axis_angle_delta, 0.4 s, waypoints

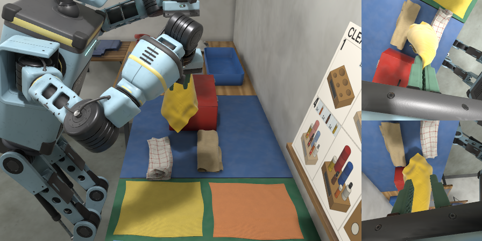R 462 -260 361, -7 48 -87, -98 -19 -2, 30. L 472 -49 431, 2 -14 -99, -98 -20 0, 2. Base. Camera 473 -1208 769, 0 87 -48, 100 0 0

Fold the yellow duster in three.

right position: -0.6 0.0 -2.3; rotation: 0.82 0.03 -0.57 8.9
left position: 0.8 0.3 -0.3; rotation: 0.00 0.02 1.00 14.9; gripper: 0.0
base: 0.0 0.0 0.0
